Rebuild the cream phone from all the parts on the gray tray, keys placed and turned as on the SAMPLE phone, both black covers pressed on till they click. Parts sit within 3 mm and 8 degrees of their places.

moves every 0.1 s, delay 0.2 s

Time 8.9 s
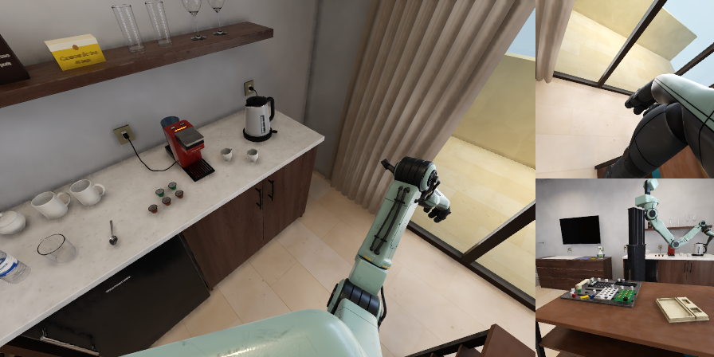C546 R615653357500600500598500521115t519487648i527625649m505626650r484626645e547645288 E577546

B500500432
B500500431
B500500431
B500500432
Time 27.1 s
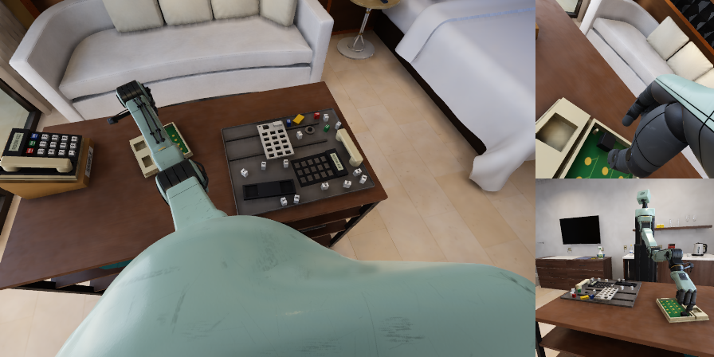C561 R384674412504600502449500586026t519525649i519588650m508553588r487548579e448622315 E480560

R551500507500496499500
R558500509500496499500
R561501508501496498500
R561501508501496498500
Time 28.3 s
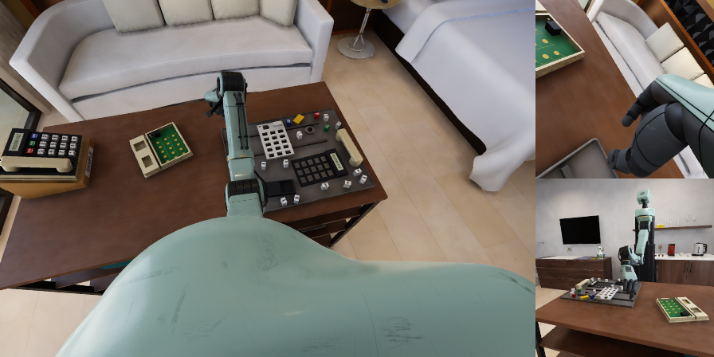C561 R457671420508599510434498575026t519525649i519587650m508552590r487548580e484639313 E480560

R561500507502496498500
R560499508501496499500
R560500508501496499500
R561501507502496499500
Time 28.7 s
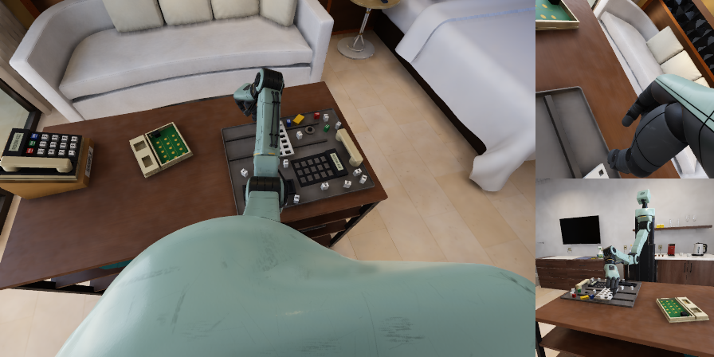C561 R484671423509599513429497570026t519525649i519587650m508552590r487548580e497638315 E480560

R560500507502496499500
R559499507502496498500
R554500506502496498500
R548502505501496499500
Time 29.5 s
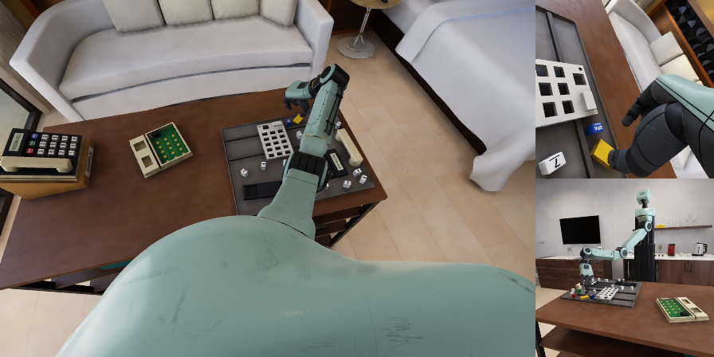C561 R531674428509598518421496561026t519525649i519587650m508552590r487548580e521624322 E480560

R500508500
hold
R500500500
hold
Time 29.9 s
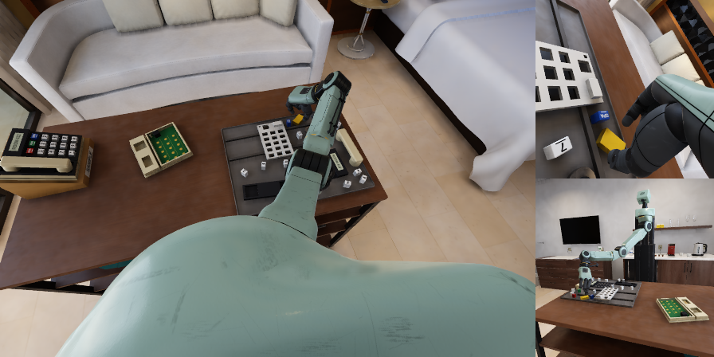C561 R533679428510598519421496561026t519525649i519587650m508552590r487548580e523622323 E480560

R500501500
R501509502
R502517504500499500500
R502516504
R501512503
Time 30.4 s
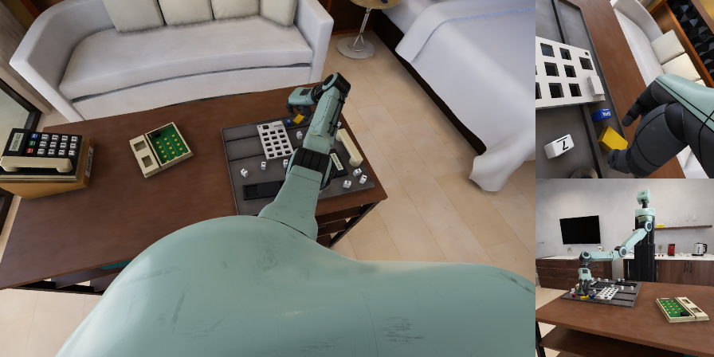C561 R533682429510598519421496561026t519525649i519587650m508552590r487548580e524621324 E480560

R500508501
hold
R500508500500500501500
hold
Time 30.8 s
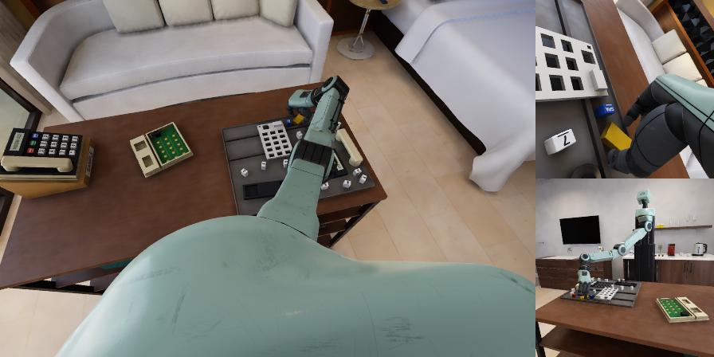C560 R534684431510598519421497561025t519525648i519587650m508552590r487548580e525617327 E480560

Rt500501500
Rt499504500i500496500
Rt500508500i501493500
Rt500511500i501490500
Rt500502500i500499500
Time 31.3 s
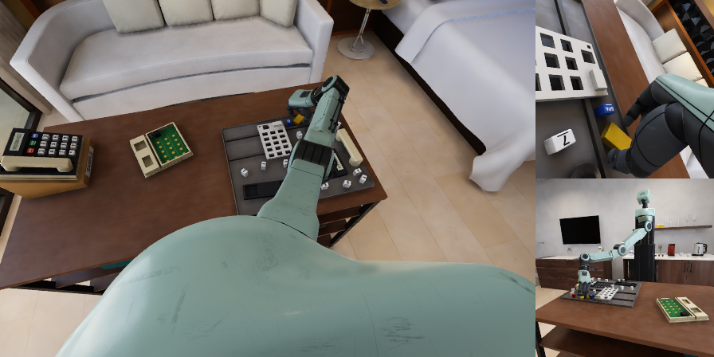C561 R534684431510598519421497561025t520526648i520586650m508552590r487548580e525617327 E480560

Rt501504499i501494499m500500497r500500498
Rt501507498i501492498m500499496r500500496
Rt501509498i501491498
Rm500500496r500500496
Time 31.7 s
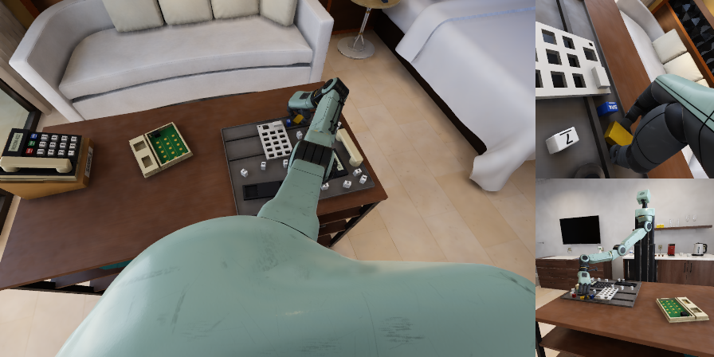C561 R534686430509598519421496561015t519532648i520580650m508552589r487548579e524618325 E480560

Rt501509498i501492498m500500496r500500497
Rm500500496r500500497
R500498499i501491498m500500496r500501497
R500497500m500500496r500501497
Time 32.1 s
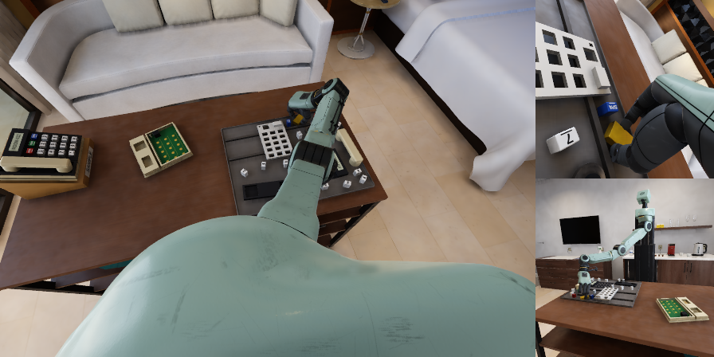C561 R534686430509598519421496561012t520534648i520578649m508552584r487548574e525618325 E480560

R500497500t500510498m500500496r500501497
R499494500t501510498i502490498m500501497r500501497
R499487500t501511498
R498478499i502489497m500502499r500501498
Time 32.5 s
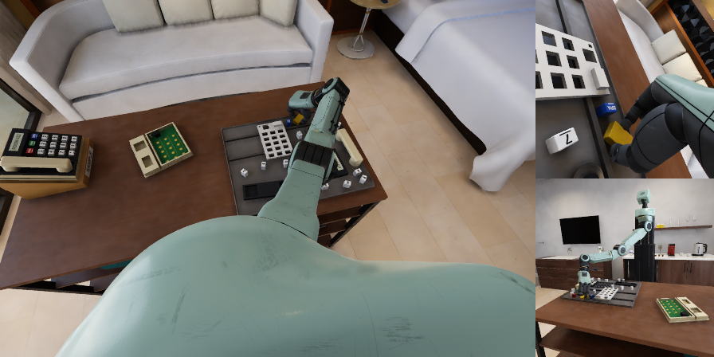C561 R534685430509598519421496561012t520534648i520578649m509552579r487550571e525618325 E480560

R491469497500498500500t501512497i501488497m500502499r500502499
R480466494499496500500
R463474488498493500500t501513497i501487497
R448485483498490499500
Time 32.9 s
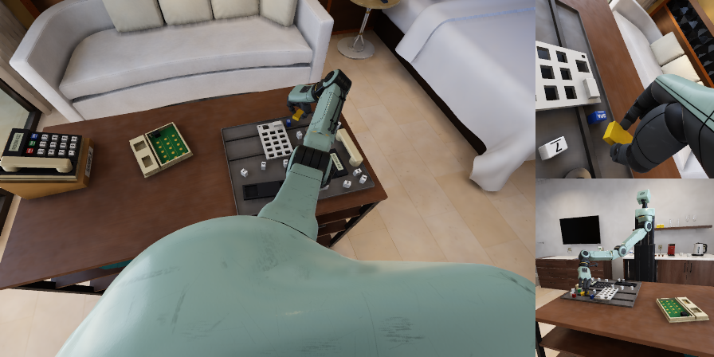C561 R532676429509598519420496560013t519534648i521578650m509554576r487551568e523621324 E480560

R441494481497488499500
R439498480497488500500
R439500479497487500500
R440501478497486499500
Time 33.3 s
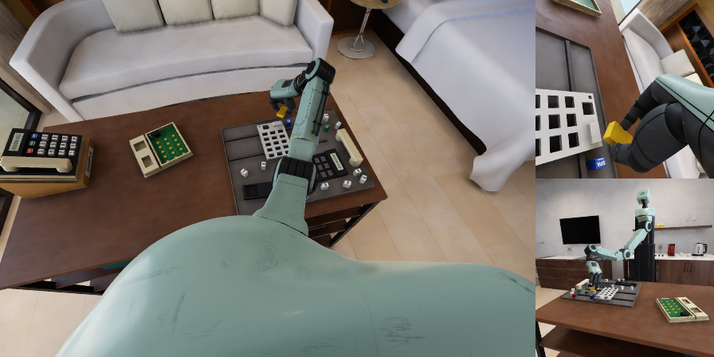C561 R512668423508598518412498548013t519534648i520578650m509554576r487552568e514628321 E480560

R440500477497486499500
R440500476497487499500
R441500477497486499500
R441501477497486499500
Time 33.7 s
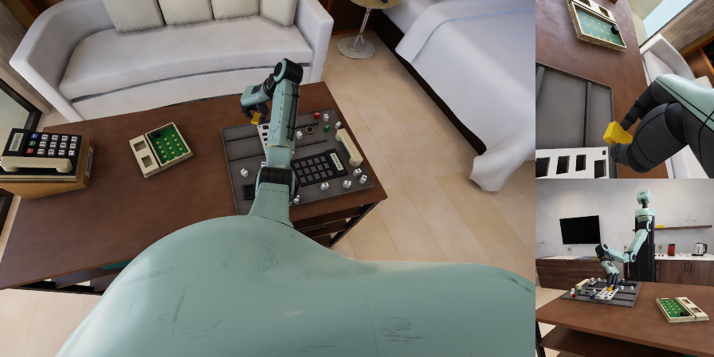C561 R485668414507598516405501530013t519534648i520578650m509554576r487552568e502634318 E480560

R440501477497486499500
R440500476497485498500
R441499477498485498500
R441500477498485498500
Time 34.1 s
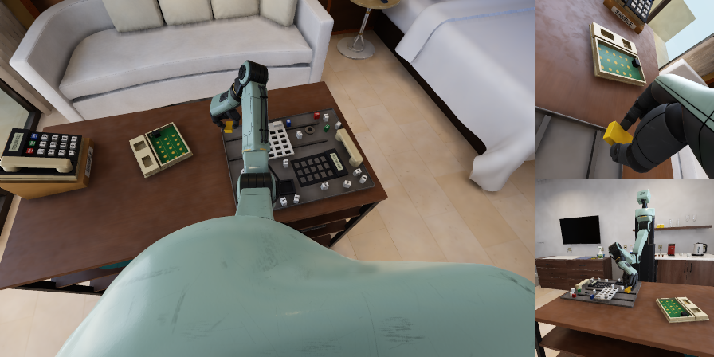C561 R458668404506599514401505509013t519534648i520578650m509554576r487552568e490636316 E480560

R442500477498485498500
R441500478498486499500
R441500478498486499500
R441499478498485498500
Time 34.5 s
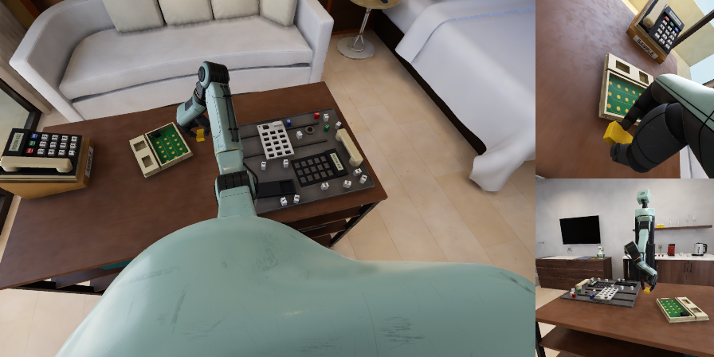C561 R432668394507599513401509486013t519534648i520578650m509554576r487552568e476635316 E480560

R441499478499486498500
R443499478499487498500
R447502480499488498500
R453505482500489499500
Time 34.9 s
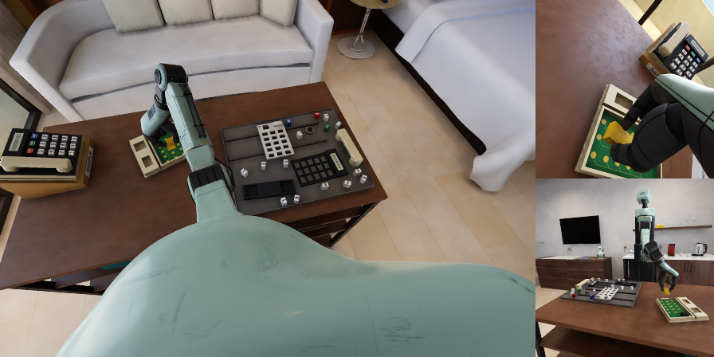C561 R405668384508599512407512464013t519534648i520578650m509554576r487552568e461628317 E480560

R465513486500492500500
R478519491500495500500
R490520496
R497516500
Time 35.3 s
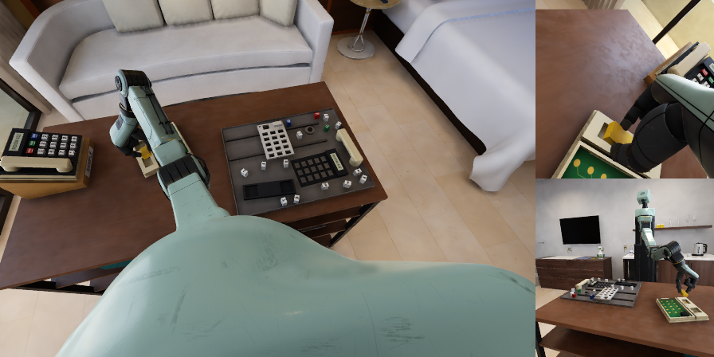C561 R385671377509599512415514449013t519534648i520578650m509554576r487552568e448620317 E480560

R500509500
hold
hold
hold
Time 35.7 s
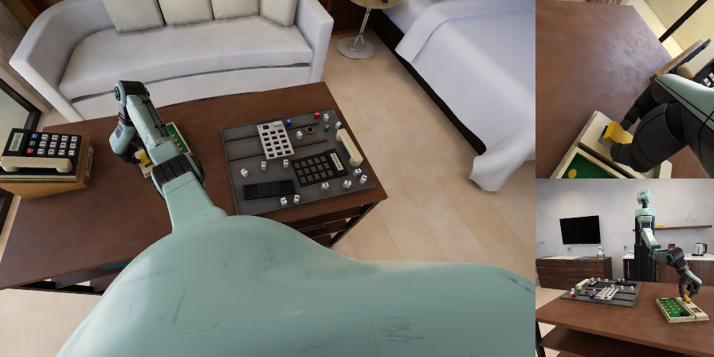C561 R382678375509599512416514448013t519534648i520578650m509554576r487552568e446619317 E480560

R500503501501499500500
R500505501501498501500
R500505500
R500505500
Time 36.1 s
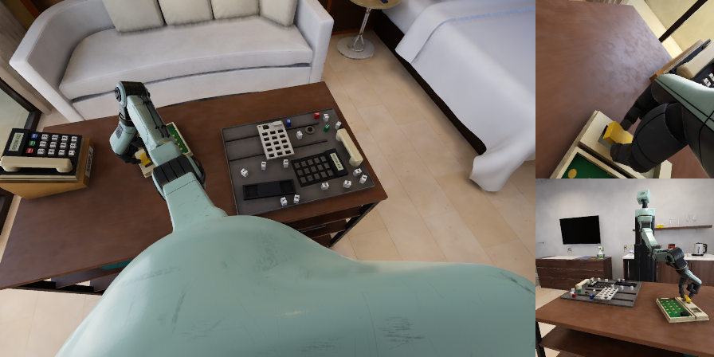C561 R382679376509599513416514447013t519534648i520578650m509554576r487552568e446619317 E480560

R498503501
R497501501500500501500
R500502502497500507500
R504503502495501513500
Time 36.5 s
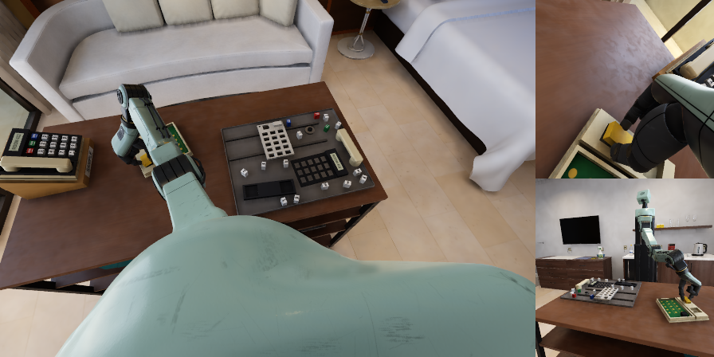C561 R381681376508599513417514446013t519534648i520578650m509554576r487552568e446619317 E480560

R505504501500501514500
R505504499505500512500
R503503498505500507500
hold
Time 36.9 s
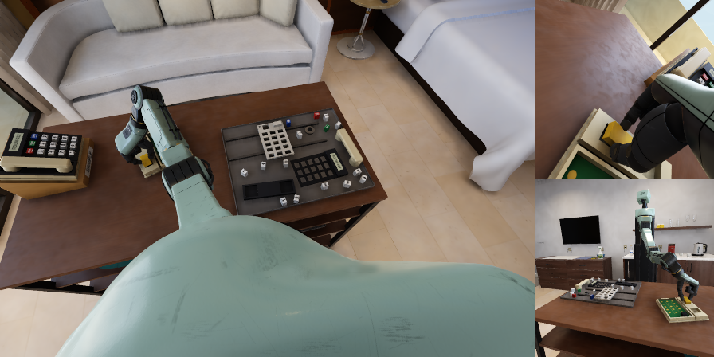C561 R381682376493599510415500447013t520534649i521577650m509554576r487552568e452624316 E480560

hold
hold
R500499500
R499496500500500498500
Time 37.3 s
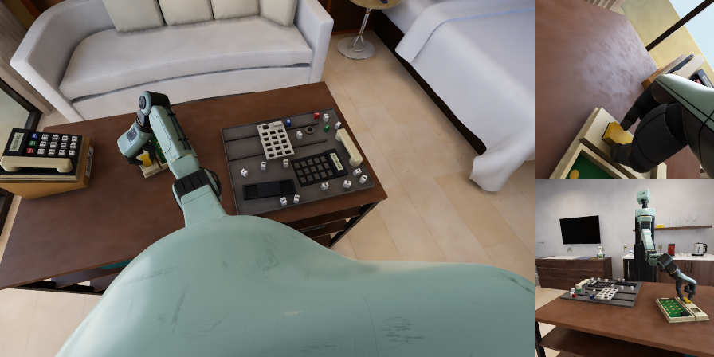C561 R382682376487598515415497447013t519534648i520577650m509554576r487552568e455629313 E480560

R497492500499500489500
R495491500498500480500
R496492500499500484500
R498494499
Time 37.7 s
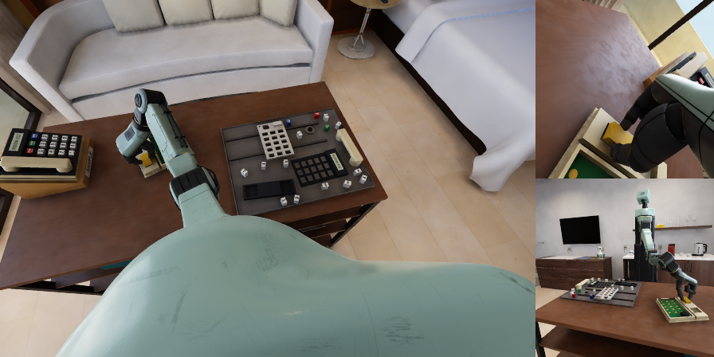C561 R382681376494599514415503447013t519534648i520577650m509554576r487552568e452626314 E480560

hold
hold
hold
hold
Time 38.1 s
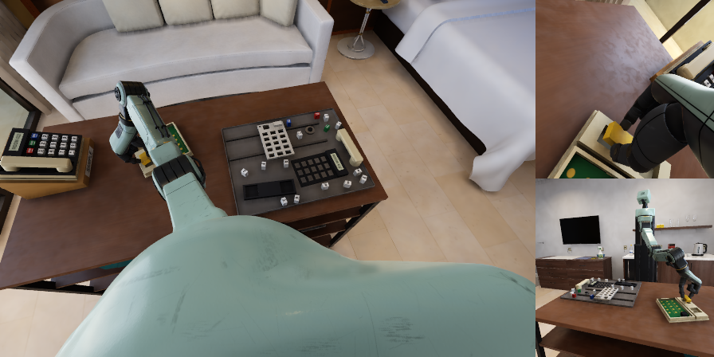C561 R382678376508599513417514447013t519534648i520577650m509554576r487552568e447619317 E480560

R499503500
R500505500
R500506500
R500505500
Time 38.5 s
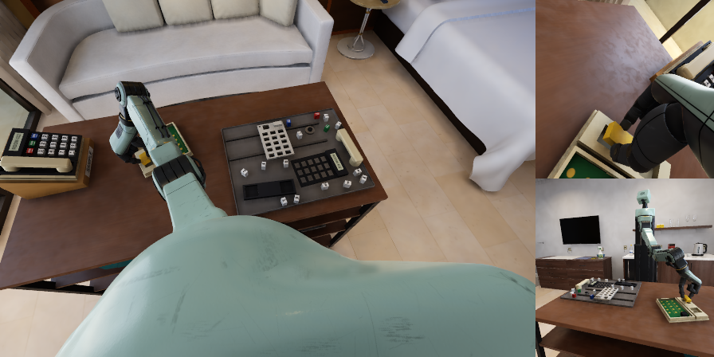C561 R381679376508599513417514447013t519534648i520577650m509554576r487552568e447619317 E480560

R498503501
R497501501500500501500
R500501501497500506500
R504503502495500512500
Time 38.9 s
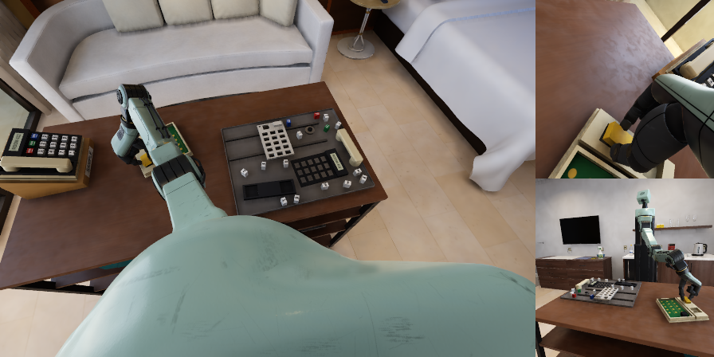C561 R381681376508599513417514447013t519534648i520577650m509554576r487552568e446619317 E480560

R505504501500500514500
R504504499505500513500
R503503498505500507500
R501502499502500502500
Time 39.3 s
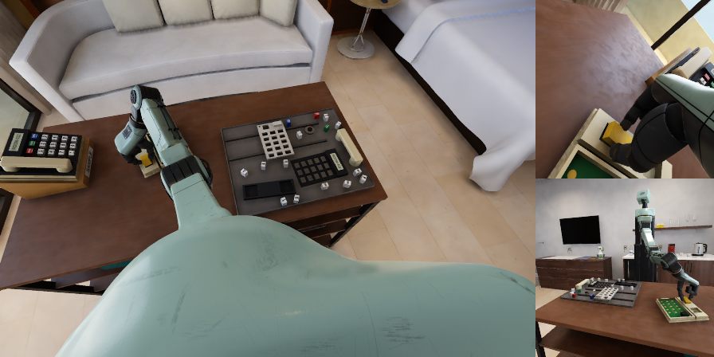C561 R381682376494599511416500446013t520534649i521577650m509554576r487552568e451623316 E480560

hold
hold
R500499500
R499496500500500498500
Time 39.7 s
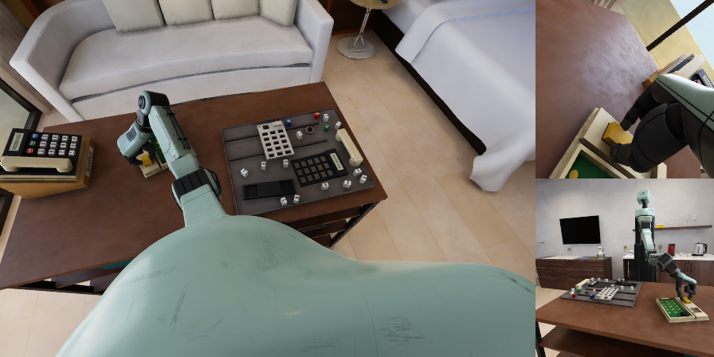C561 R382682376487598515416497446013t520534649i521577650m509554576r487552568e455629313 E480560

R497493500499500489500
R495491500499500480500
R496492500499500484500
R498494500
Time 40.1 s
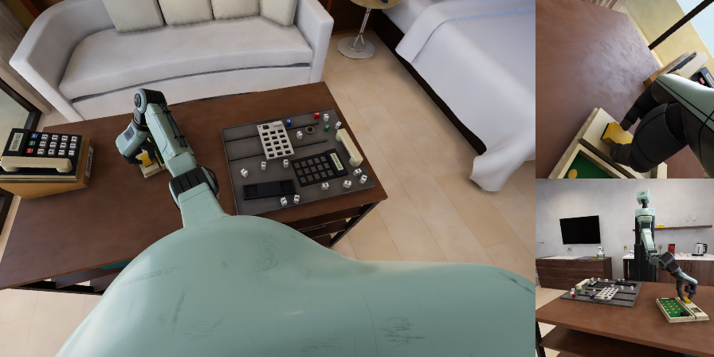C561 R382681376494599514416503446013t519534649i521577650m509554576r487552568e452626314 E480560

R501497500
hold
hold
hold
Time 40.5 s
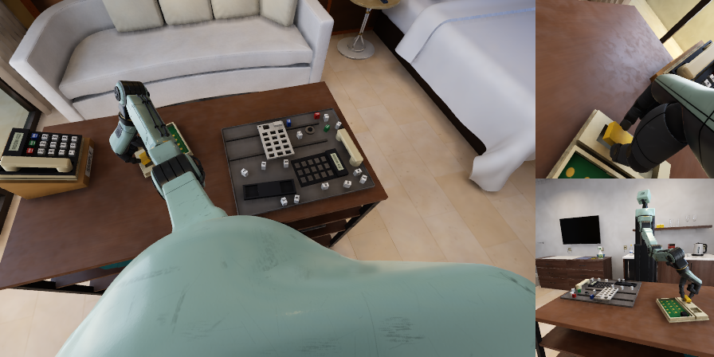C561 R381678376508599513417514446013t519534649i521577650m509554576r487552568e446619317 E480560

R500503500
R501505500501500501500
R501506499
R500505499
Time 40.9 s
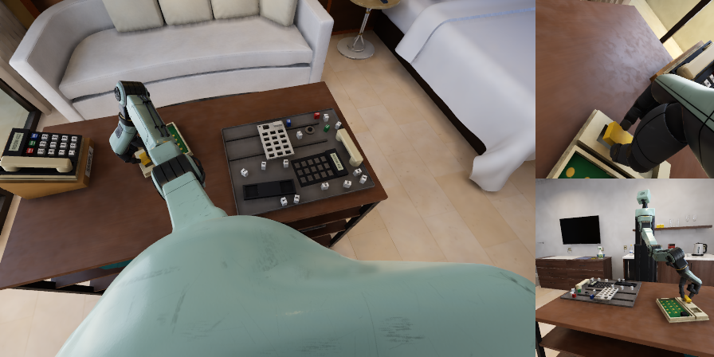C561 R382679376508599513417514446013t519534649i521577650m509554576r487552568e446619317 E480560

R498503500
R497501501500500501500
R500501502497501507500
R504502503495501513500
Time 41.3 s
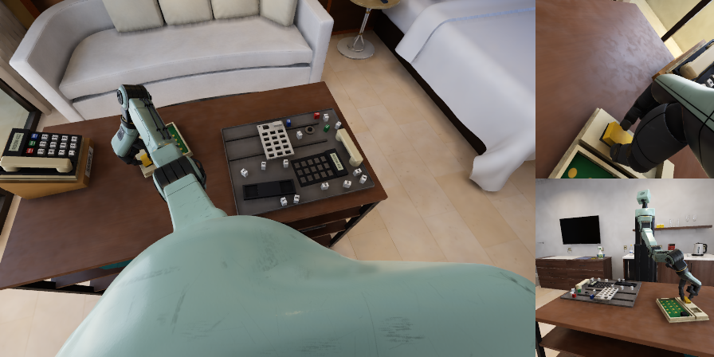C561 R381681376508599514417514446013t519534649i521577650m509554576r487552568e447620317 E480560

R505504501500500514500
R504504499505500512500
R503503498505500507500
hold
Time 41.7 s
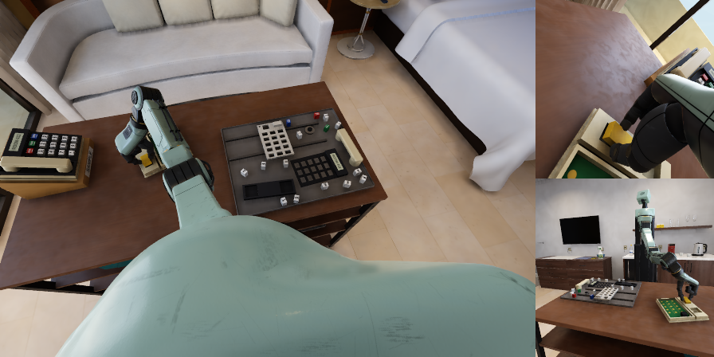C561 R381682376493599511415500447013t520534649i521577650m509554576r487552568e452625316 E480560

hold
hold
R500499500
R499496500500500498500
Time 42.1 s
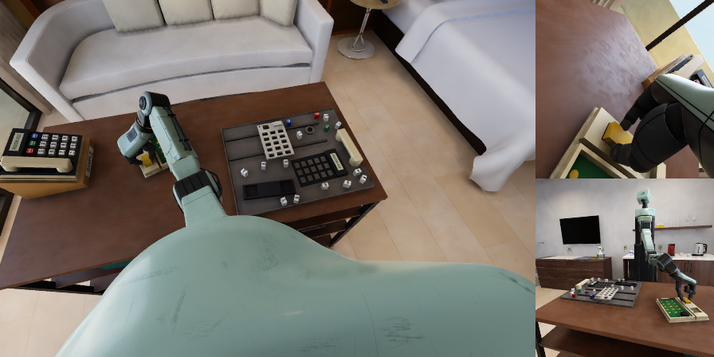C561 R382682376486598516415497447013t519534649i521577650m509554576r487552568e455630313 E480560

R497492500499500488500
R495491500499500480500
R495492500499500485500
R498495499
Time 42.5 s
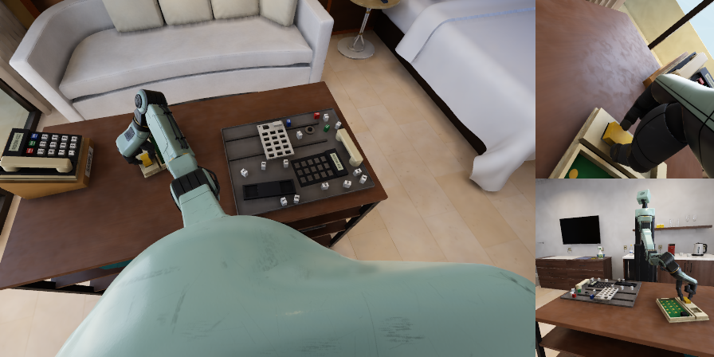C561 R382681376494599515415503447013t519534649i521577650m509554576r487552568e452627314 E480560

R501497500
hold
hold
hold
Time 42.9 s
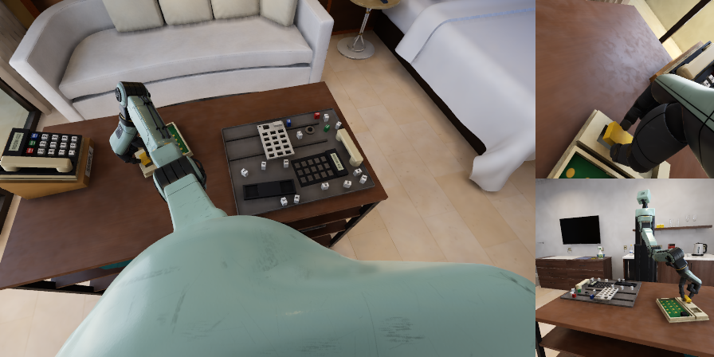C561 R381678376507599514417514447013t519534649i521577650m509554576r487552568e447620316 E480560

R500503500500500499500
R500505500
R500505500
R500504500
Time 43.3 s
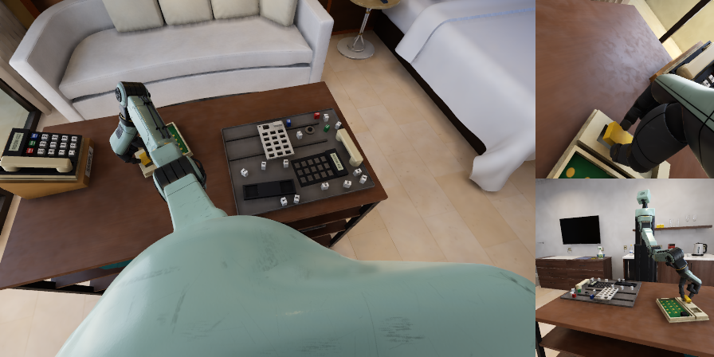C561 R382679376508599514417514447013t519534649i521577650m509554576r487552568e447620317 E480560

R498503500
R497501501500500501500
R500501502497500507500
R504502502495501513500
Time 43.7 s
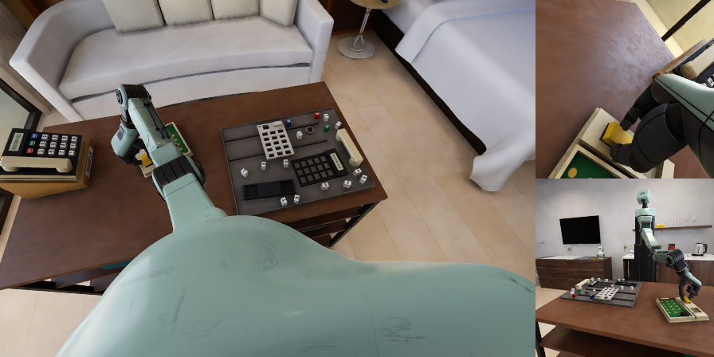C561 R381681376508599514417514447013t519534649i521577650m509554576r487552568e446619317 E480560

R505504501500500514500
R505504499505500512500
R503503499505500507500
R500501499502500503500
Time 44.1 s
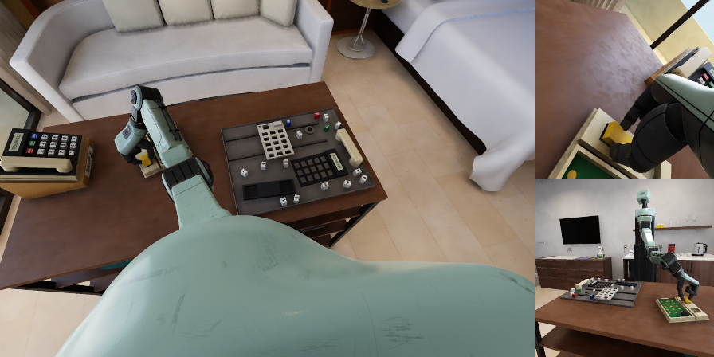C561 R381682376493599511415500447013t520534649i521577650m509554576r487552568e451624316 E480560

hold
hold
R500499500
R500496500500500498500
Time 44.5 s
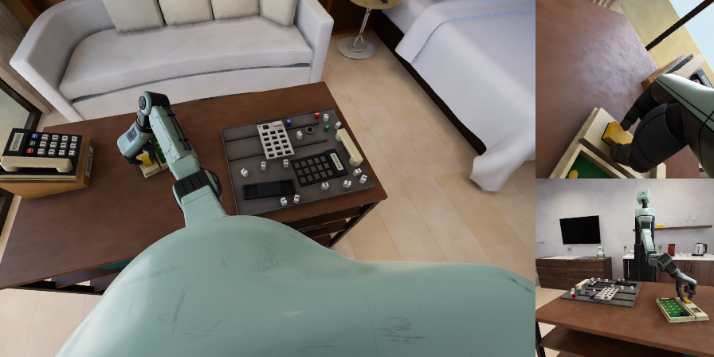C561 R382682376487598516415497447013t520534649i521577650m509554576r487552568e455630313 E480560

R497492500499500488500
R495491500499500479500
R496492500499500484500
R498495500
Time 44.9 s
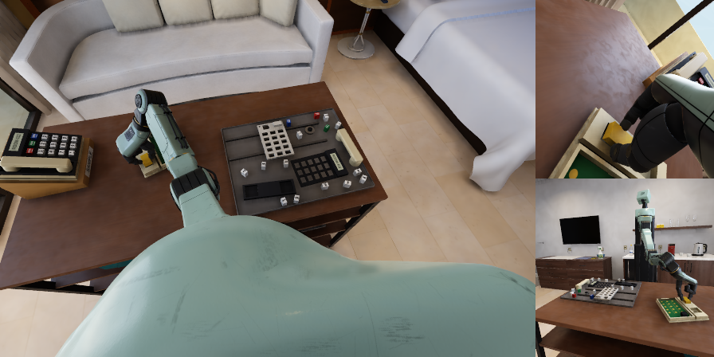C561 R382681376494599515415503447013t519534649i521577650m509554576r487552568e452627314 E480560

R501497500
hold
hold
hold
